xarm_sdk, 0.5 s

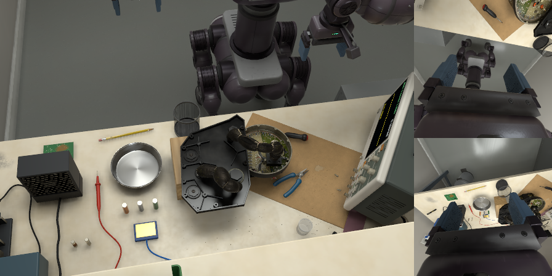R 403 -464 378, 0 0 -100, 0 100 0, 94. L 581 -3 330, 0 0 -100, 0 -100 0, 94. Camera 1289 -452 1138, -51 11 -85, 17 99 3
right.set_servo_cartesian([403.1, -463.9, 378.2, 180.0, 0.0, -180.0])
right.set_gripper_position(850)
left.set_servo_cartesian([581.0, -3.3, 330.1, -180.0, 0.0, 0.0])
left.set_gripper_position(850)

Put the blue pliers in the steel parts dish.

right.set_servo_cartesian([402.6, -450.3, 352.4, 177.0, 3.0, -178.6])
right.set_gripper_position(488)
left.set_servo_cartesian([559.7, 4.7, 330.1, -180.0, 0.0, 0.0])
